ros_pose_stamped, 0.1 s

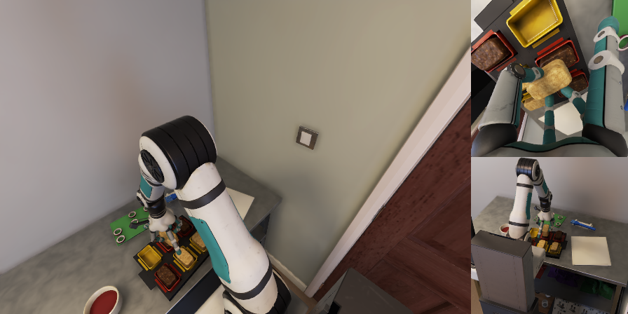R 507 24 114, 0 -1 -100, 22 -98 1, 43, tips 0 -29 147, 102 -33 139, 17 25 147, -18 24 147, -101 -33 139. Base. Camera 3 126 866, 55 -56 -62, -71 -70 0
pose: {position: {x: 0.5067, y: 0.0238, z: 0.1144}, orientation: {x: 0.994, y: 0.108, z: 0.000, w: 0.005}}
gripper: {position: 0.0434}
thumb: {thumb_x: 0.0000, thumb_y: -0.0289, thumb_z: 0.1467}
index: {index_x: 0.1019, index_y: -0.0326, index_z: 0.1387}
middle: {middle_x: 0.0167, middle_y: 0.0250, middle_z: 0.1467}
ring: {ring_x: -0.0177, ring_y: 0.0244, ring_z: 0.1466}
little: {little_x: -0.1009, little_y: -0.0331, little_z: 0.1388}
base: {forward: 0.0000, left: 0.0000, turn_left: 0.000}

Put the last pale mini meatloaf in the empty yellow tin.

pose: {position: {x: 0.5151, y: 0.0769, z: 0.1143}, orientation: {x: 0.997, y: 0.080, z: 0.000, w: -0.001}}
gripper: {position: 0.0288}
thumb: {thumb_x: 0.0000, thumb_y: -0.0233, thumb_z: 0.1443}
index: {index_x: 0.1023, index_y: -0.0326, index_z: 0.1385}
middle: {middle_x: 0.0145, middle_y: 0.0206, middle_z: 0.1449}
ring: {ring_x: -0.0147, ring_y: 0.0200, ring_z: 0.1444}
little: {little_x: -0.0965, little_y: -0.0316, little_z: 0.1413}
base: {forward: 0.0000, left: 0.0001, turn_left: 0.000}
